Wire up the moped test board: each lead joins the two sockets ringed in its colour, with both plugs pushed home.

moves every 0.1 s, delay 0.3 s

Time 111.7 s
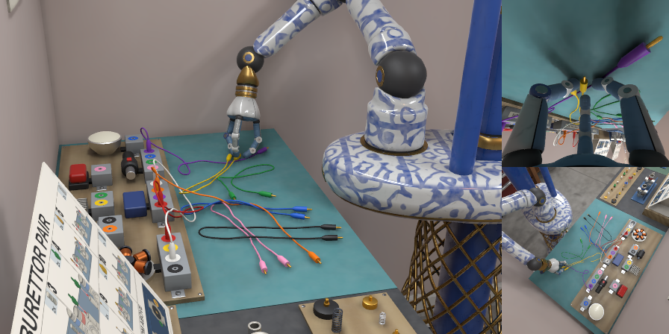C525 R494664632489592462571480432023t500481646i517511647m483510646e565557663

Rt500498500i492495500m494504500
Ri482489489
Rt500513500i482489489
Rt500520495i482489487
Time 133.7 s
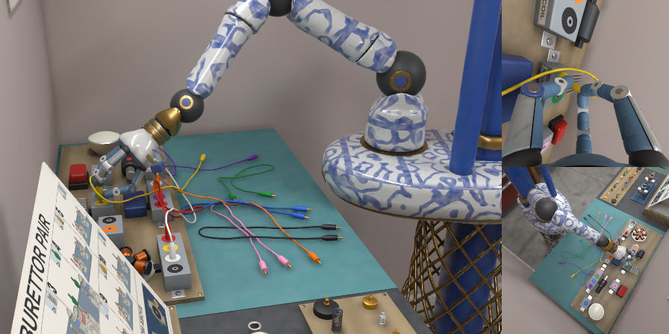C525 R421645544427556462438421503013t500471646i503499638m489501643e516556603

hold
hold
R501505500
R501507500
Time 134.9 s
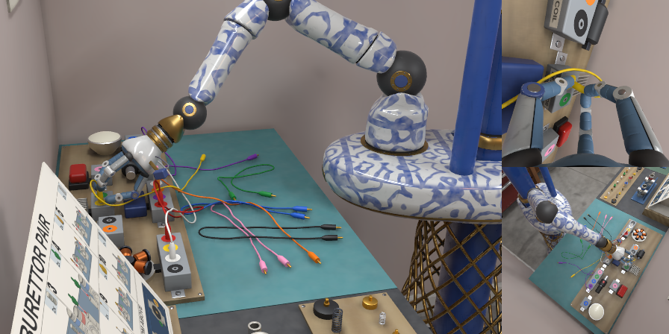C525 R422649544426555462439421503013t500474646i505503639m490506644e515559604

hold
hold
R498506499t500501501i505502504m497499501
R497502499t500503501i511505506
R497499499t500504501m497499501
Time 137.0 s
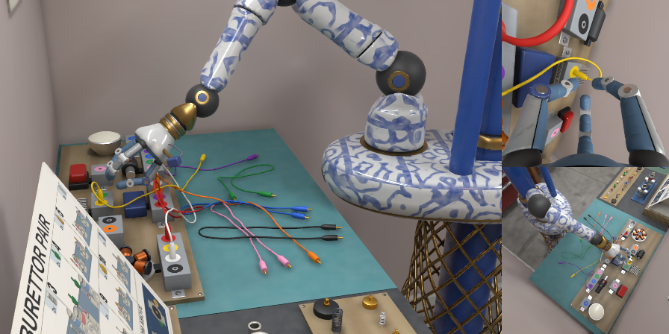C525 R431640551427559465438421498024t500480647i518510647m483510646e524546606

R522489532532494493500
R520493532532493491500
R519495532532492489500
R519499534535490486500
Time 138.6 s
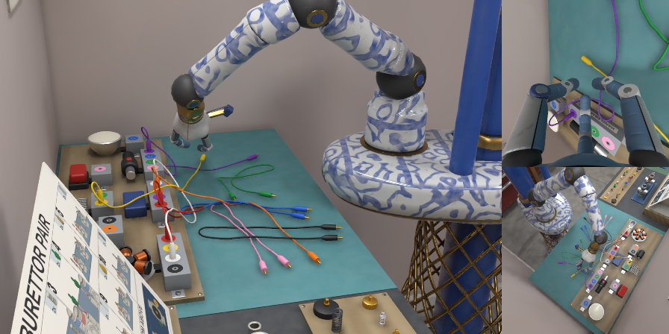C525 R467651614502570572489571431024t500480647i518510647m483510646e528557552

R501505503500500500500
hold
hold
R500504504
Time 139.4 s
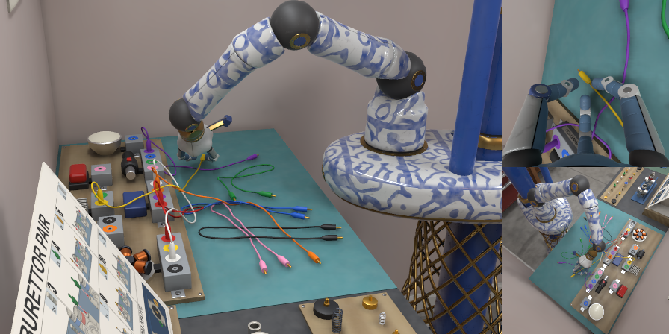C525 R469659620506567574495574433024t500480647i518510647m483510646e523564553

R500518504
R501515502
R501511502i503506503m497506503
Ri503512505m496510505
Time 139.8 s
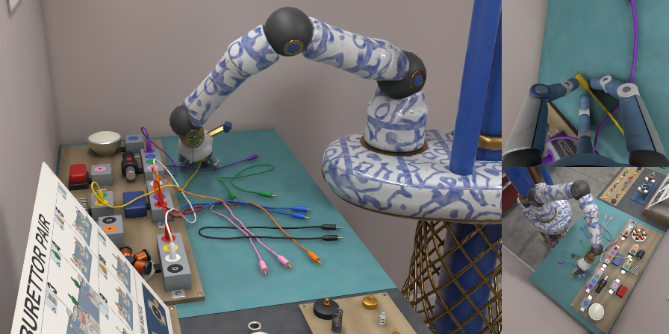C525 R469665623505567574494574433019t500480647i516502644m484503644e520567554

Ri504515505m495512506
Rt500495500i488503500m513503500
Ri478499488m523499488
hold
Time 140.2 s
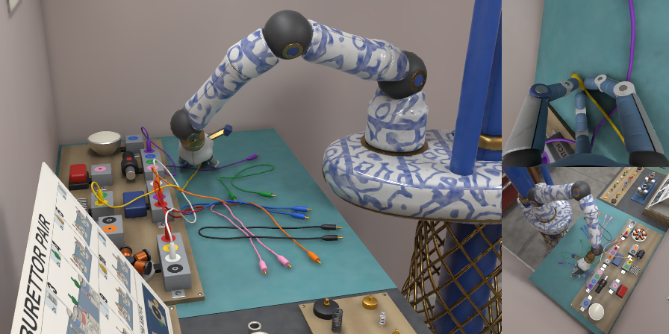C525 R469666622505567574494574433017t500480647i515499643m485499643e520568554

Ri487502492m512503493
Ri486503493m513504494
hold
Rt500501499i487503493
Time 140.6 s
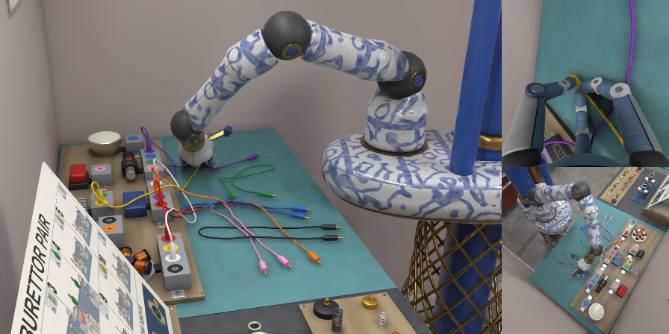C525 R469667623505568574494574433013t500475647i508496639m492496640e520568554

hold
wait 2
R500493497
R500481491500500501500
R500469477497501506500t500499501i486500492m514501493
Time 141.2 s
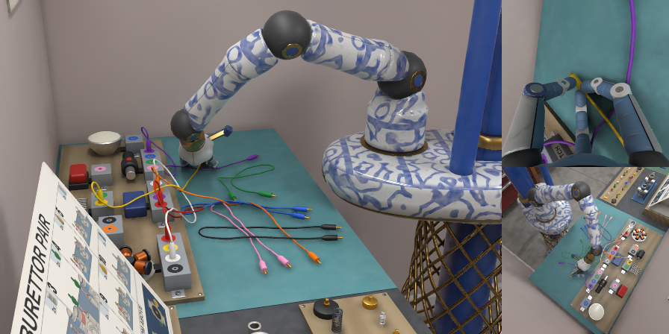C525 R469667623505568574494574433012t500476646i508496639m492496640e520568554

R501463463493503511500i484498490m516499491
R501464452490504515500i483498489m517498490
R500468447487505517500i482498488m518498488e536463492
R500473445485507518500i481497487m519498488
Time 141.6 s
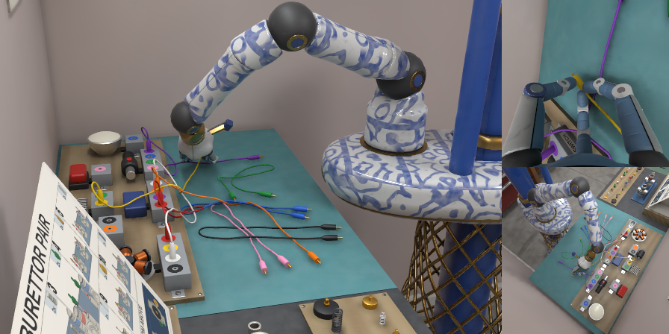C525 R469657616502570571490571430011t500475646i508499640m493499640e527557552

R500476444483508519500
R500478442481508519500
R500481442479509519500
R500483442477510518500
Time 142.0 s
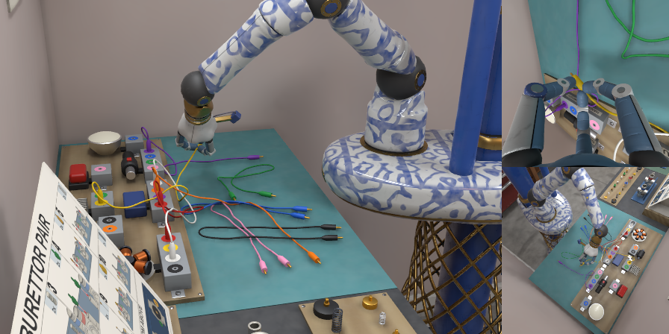C525 R469645593487582556468550420011t500475647i508499640m493499640e543542550

R499485441476510517500
R499487441475510516500
R499489441474511514500
R499491440473510512500
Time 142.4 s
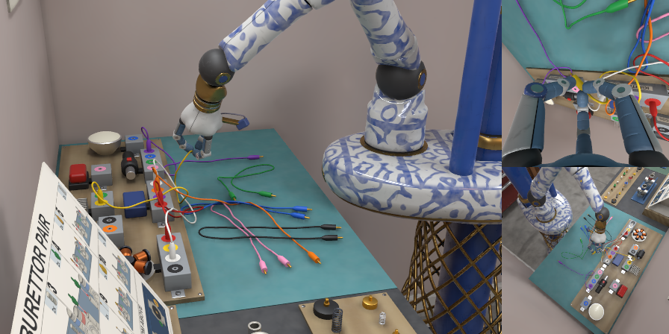C525 R468637567469590532447512416011t500475647i508499640m493499640e555533553

R499493439474509511500
R498496440474509509500
R497499439475508507500
R496503439476507506500
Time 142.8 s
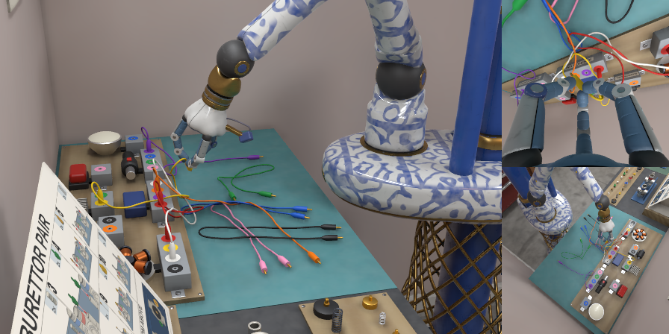C525 R468633541454589503437470428011t500475647i508499640m493499640e561529554

R496508440478505505500
R495517447482504503500
R494524455487503502500
R495525471493501501500
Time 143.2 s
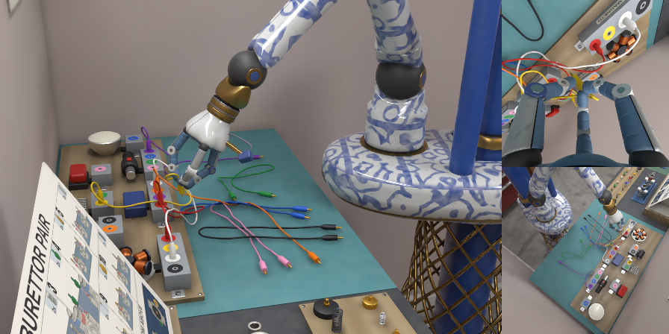C525 R467632514445581479434442452011t500475647i508499640m493499640e559531552

R496521486
R497513497
hold
hold
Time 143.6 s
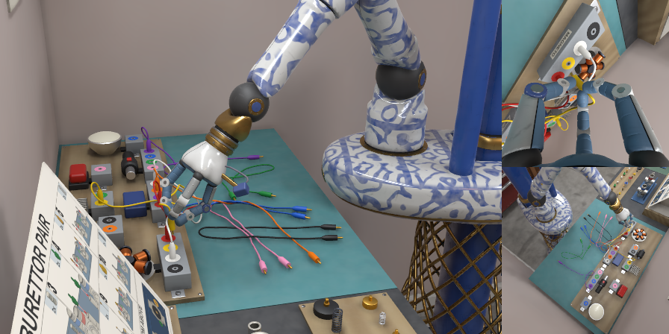C525 R465641498442576469433435464011t500475647i508499640m493499640e552539546

hold
R501501501498500504500
R502502501496500506500
R502502502497500504500e492499508
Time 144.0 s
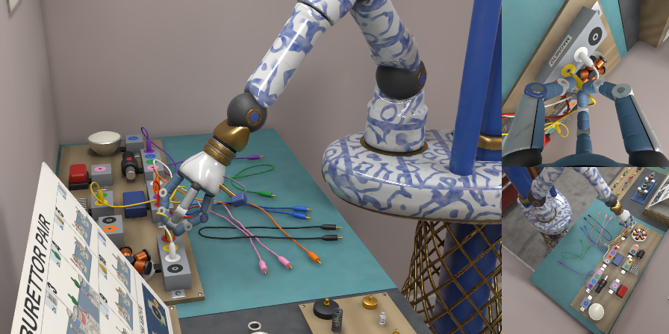C525 R464643497442576469434434464011t500475647i508499640m493499640e551539547

R501503501
R500504500
R500505500
R500505500
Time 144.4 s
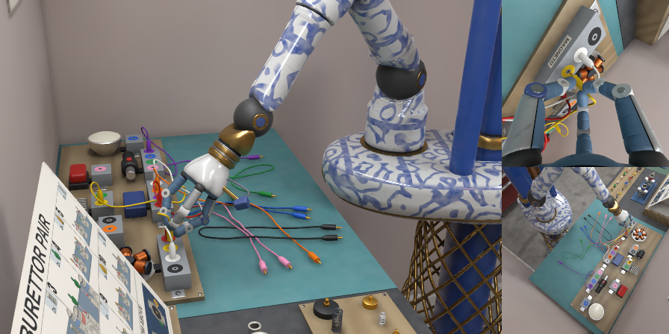C525 R465644498438571466437429467011t500475647i508499640m493499640e548539549

R501505501
R501504500
hold
hold
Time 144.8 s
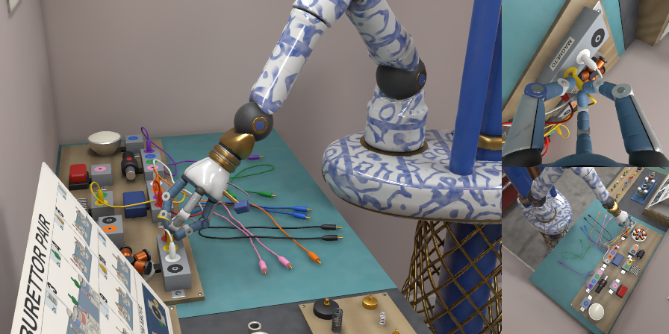C525 R465646498438571466438429467011t500475647i508499640m493499640e547540549

hold
R501504500
R501507500
R501508501
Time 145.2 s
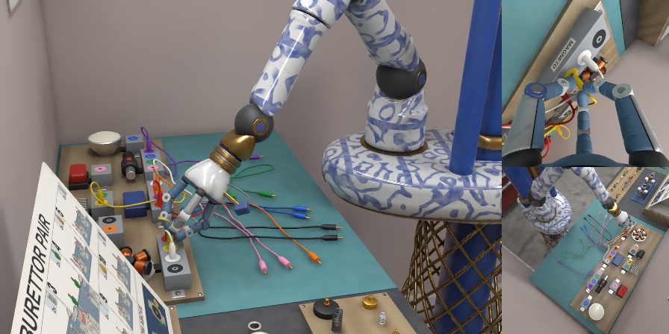C525 R465646498438571466438429467011t500475647i508499640m493499640e547540548

R502509501
R502511501
R502512501
R501513501i481493486m519494487
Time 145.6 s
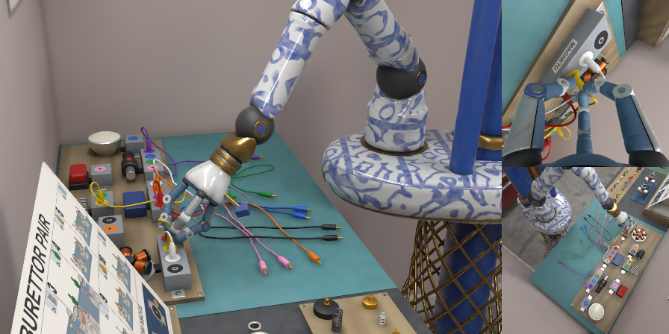C525 R465648498438570466438429467011t500475647i509501640m493501640e546541548

R501511501
Ri481493487m519494488
R501511500501499499500
Rt500501500
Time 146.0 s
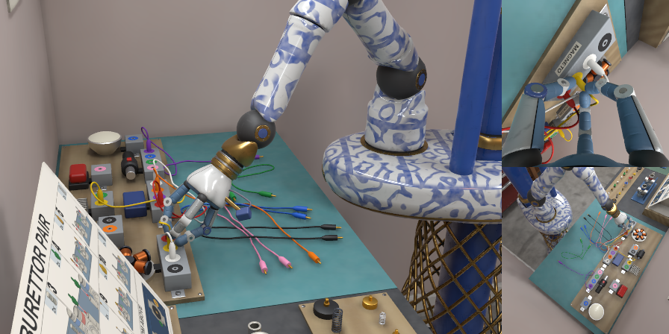C525 R465649498437570466438428467012t500475647i509503641m493504641e545541548

hold
R500509499t500503500i501502503m498502503
R500505499t500503499i506504504m494503504
R499501499t500506498i502501503m498500502
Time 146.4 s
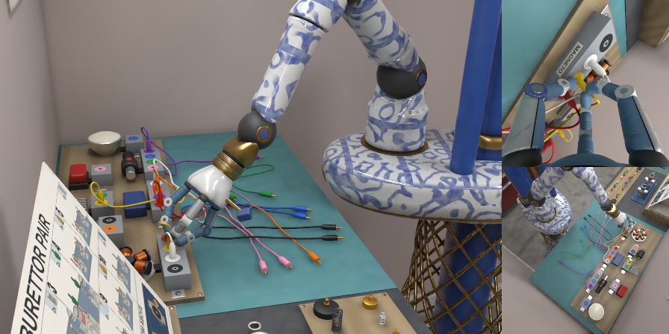C525 R466649498437569465439428467012t500476647i509505641m493505641e545541549

R497497498t500502500i507504504m491503504
R500494500m490504504
R504496502m490505504
R508498505i502501501m492504503
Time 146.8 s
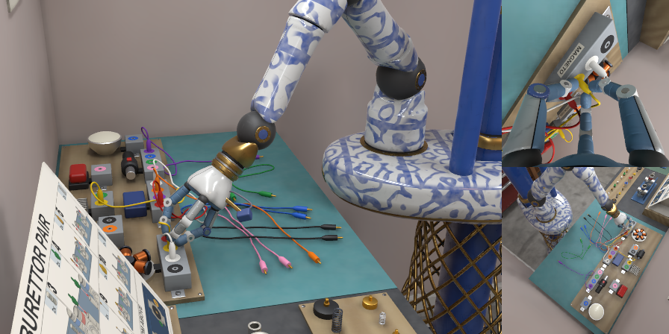C525 R465649498438571466438429466015t500481645i513508645m489506644e546541548

R510498506m494503502
R512498507
R508499505m498500501
Rm500499500
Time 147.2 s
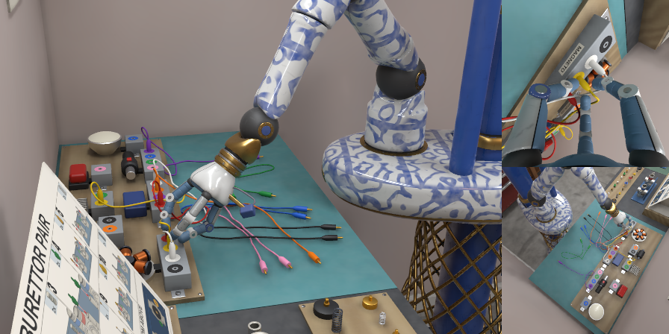C525 R468648499438571466438429466026t500480646i517510647m480512648e547539550

R500500500m503498499
Rm504498498
hold
hold
Rm502499500
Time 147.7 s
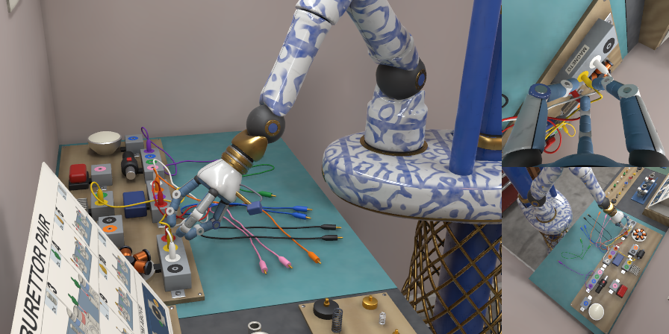C525 R470648501438571466438429466027t500480646i518510647m480511648e548538550

R501498501
R504489504
R508478511501500499500
R512471525503500497500
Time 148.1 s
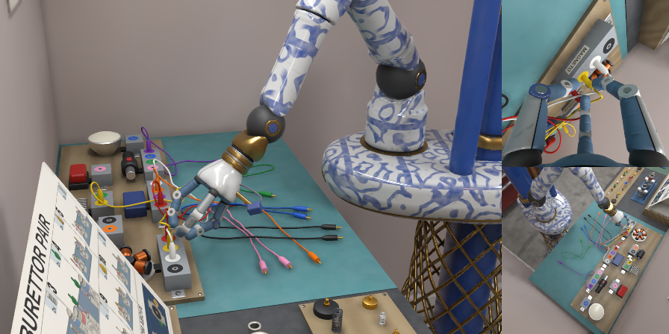C525 R470648501438571466438429466024t500480646i518510647m482510647e548538551

R514469538506500494500
R514474548510499491500
R513481554513499488500
R512488558515498485500
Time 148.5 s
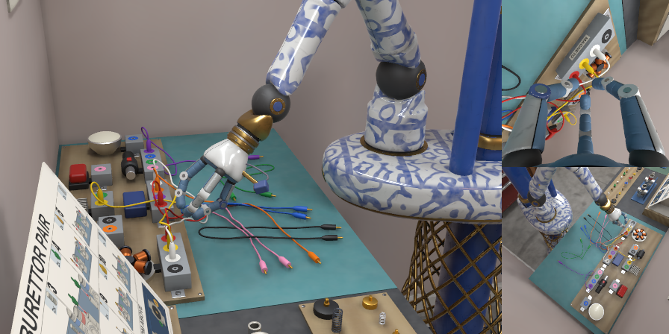C525 R475637511441574469435433463024t500480646i518510647m483510647e557528559

R511493560517498483500
R510497560518498482500
R509500560518498481500
R508503561518497480500
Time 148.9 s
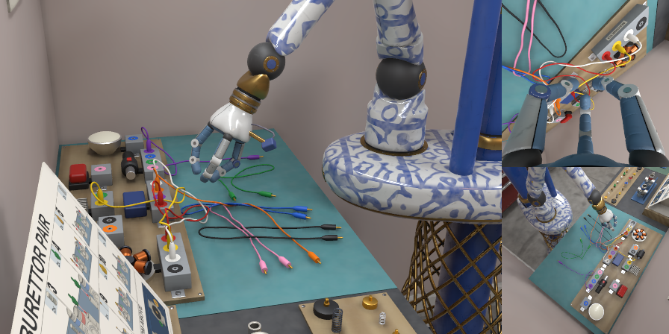C525 R481631535458589484426456449024t500480646i518510647m483510647e565522566

R508506561518496479500
R508508560518496479500e475514489
R507510560517497478500
R507513559516497478500
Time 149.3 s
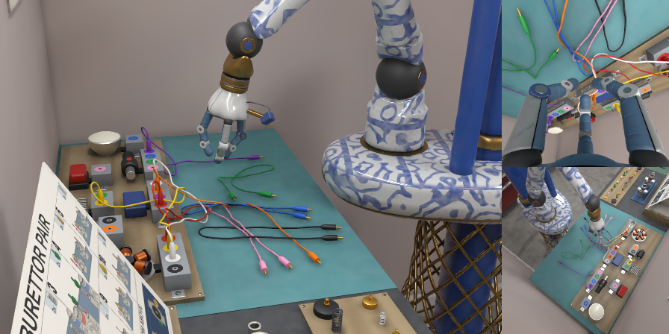C525 R485632561484599506421491439024t500480646i518510647m483510647e561523567

R507515559515497478500
R508517559514497479500
R508520558513497480500
R509523557512498481500e460535497
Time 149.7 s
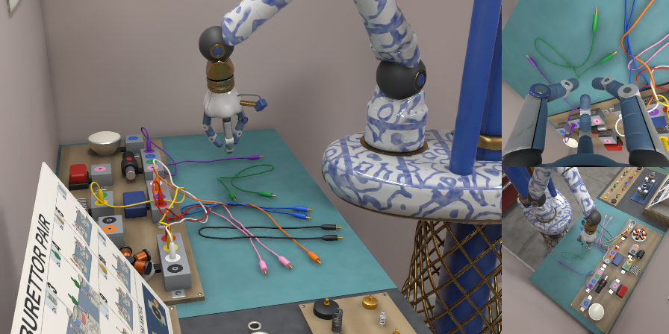C525 R489637586514595528428529437024t500480646i518510647m483510647e547531563

R509526554510498482500e462538499
R509529548508498485500
R509530540506498489500
R508525526504499494500
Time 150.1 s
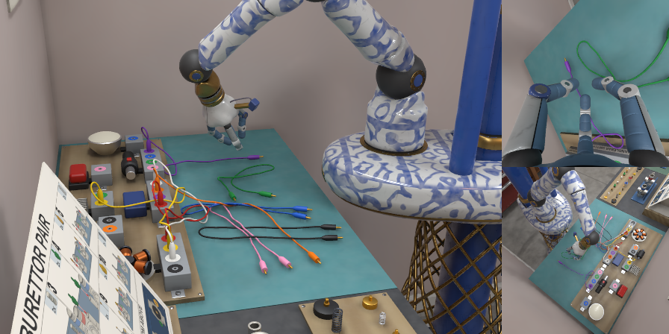C525 R493647611538581544442558442024t500480646i518510647m483510647e530545563

R506518513
R502509505
R500503501500500501500
R500500500
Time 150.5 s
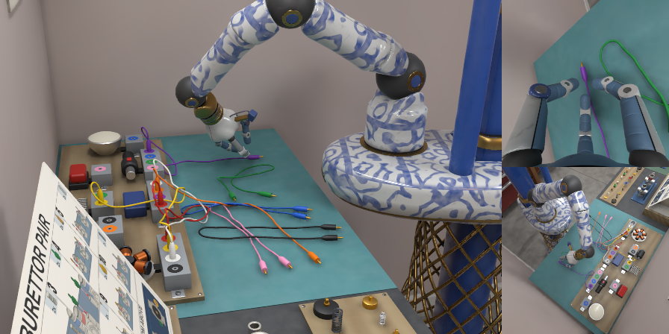C525 R497657623546574549450568445024t500480646i518510647m483510647e521556565

hold
R500498500500501500500
R498493501499507501500
R496488504499514502500
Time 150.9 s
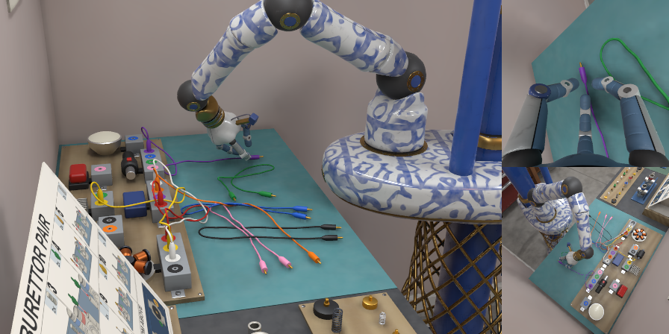C525 R497658623546574549450567445024t500480646i518510647m483510647e521556565

R495488507499524501500
R494492508499531501500
R493499510500533499500
R494505511501530498500
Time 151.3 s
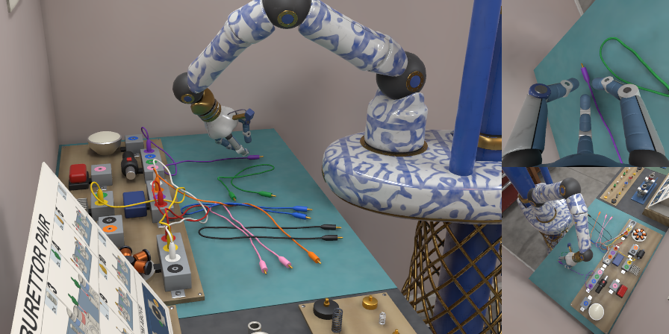C525 R496654624553575538439566456024t500480646i518510647m483510647e519556570

R498512508500518499500
R502513505
R502508502500501500500
hold
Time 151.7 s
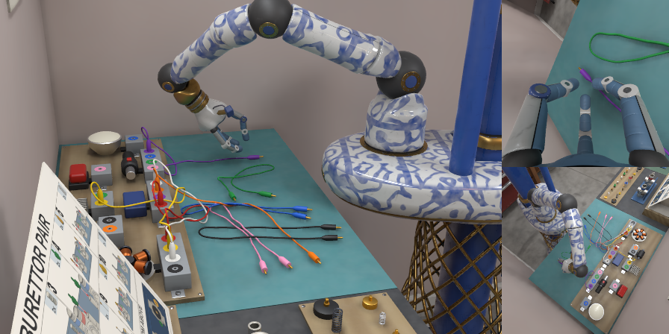C525 R494656628565574515427567483024t500480646i518510647m483510647e512565582

hold
hold
R506506501
R511512503
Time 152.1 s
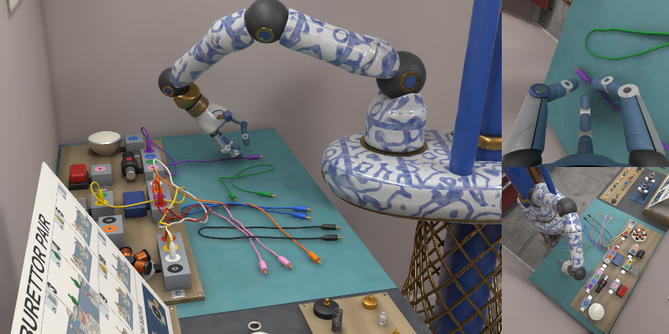C525 R494658628565574514427567484024t500480646i518510647m483510647e511566583

R512513503e499503496
R510512503
R507515502
R504518501
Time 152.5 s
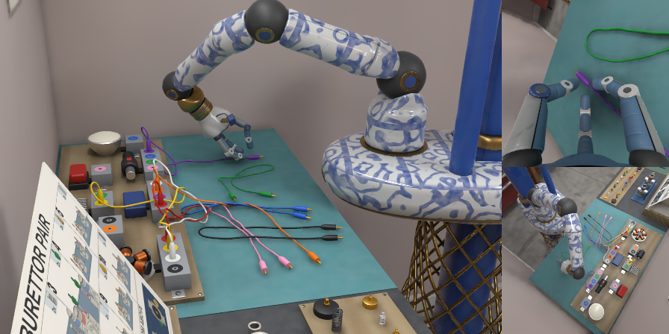C525 R498662629565574514427567484024t500480646i518510647m483510647e511567582

R503516500m498504501
Ri504507503m495507503
Ri506511505m495514505
Ri507514506m494516506
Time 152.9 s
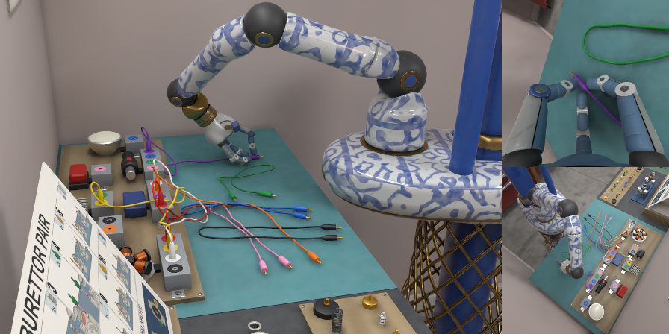C525 R499666630565574515427567484016t500480646i514499642m486499642e510569582

Rt500493500i489504500m511504500
Rt500488499i479497487m521497487
Rt500485499
Rt500488499i486501491m514501491
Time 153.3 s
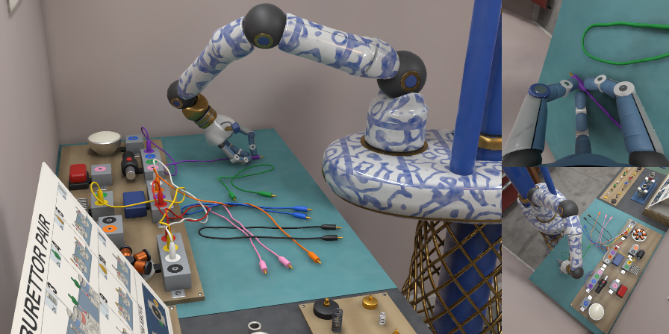C525 R499666630565574515427567484016t500478646i513498642m487498642e510569582

Rt500499501i487503494m513503494
Rt500507501
Rt500509501
hold
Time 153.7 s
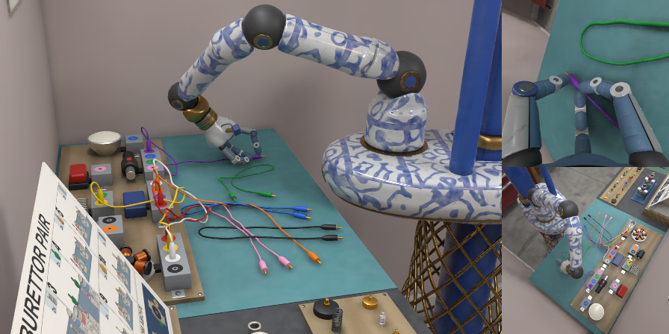C525 R499667630565575514427567484021t500464646i508494638m493495638e510570582

hold
Rt500505499
Rt500508498
Rt500511497
Rt500514496
R501502500t500515495
R499493498i487501493
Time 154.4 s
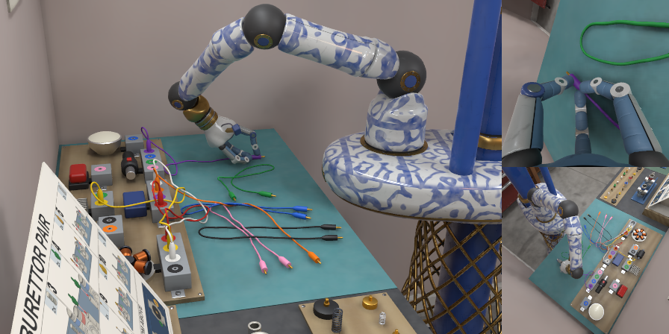C525 R499667630565575514427567484014t500473647i508495638m493496638e510570582

R496481493499500501500
R491468484498500507500t500492502i486498491m514498492
R486459474496499515500t500482504i484497489m515497490
R482459465494499521500t500476504i483497489m517497489e534447485
R478462459493500524500t500492502i482497489
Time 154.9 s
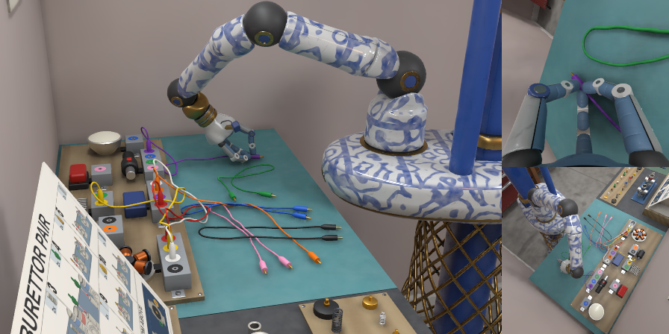C525 R498662628564576514426565484006t500483644i508499640m493499640e513563581

R476467455493500526500t500505499i482498488
R475471454492499529500t500511498m518497488
R475476453492499531500
R474478452492499532500
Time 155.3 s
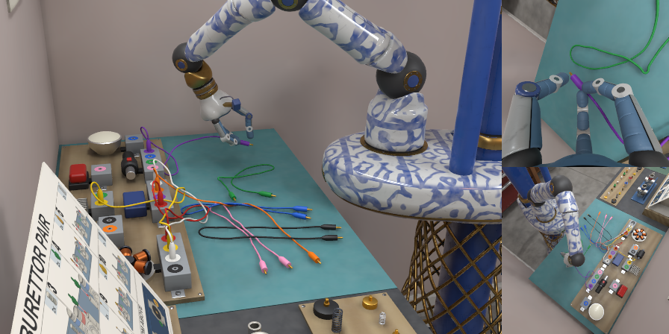C525 R489646612537593507410537478019t500463648i508498639m493499639e530541576

R473482451492499532500
R472485450492499532500
R472490449492499531500
R472493451493499529500
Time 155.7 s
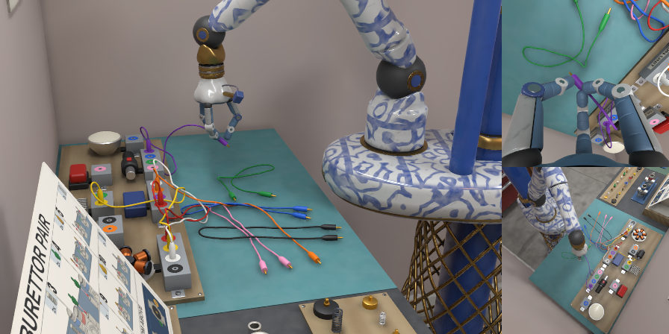C525 R477636591492600496404491475012t500473646i508498639m493499639e549526577

R479497465495500521500
R487500478497500513500e496501511
R490503484498499508500e491502516
R491504485499499507500
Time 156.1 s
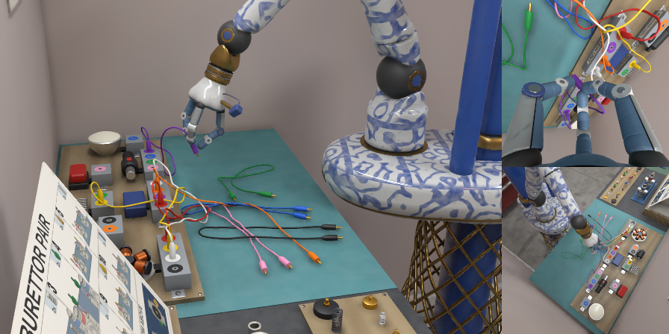C525 R464631570452586486417450477012t500473646i508498639m493499639e555522581

R491503486498500507500
R491500486498500507500e482510544
R487502481497499509500e476516536
R481514473497499510500e462527528
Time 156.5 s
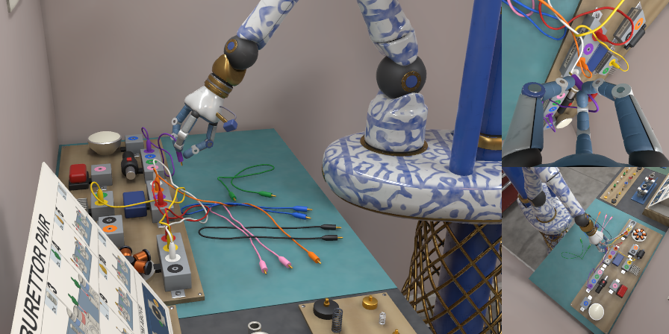C525 R460633563442580484424439478012t500473646i508498639m493499639e549524591

R479522470497499510500e456534520
R486523480498499506500e466530511
R494517490
R499509496
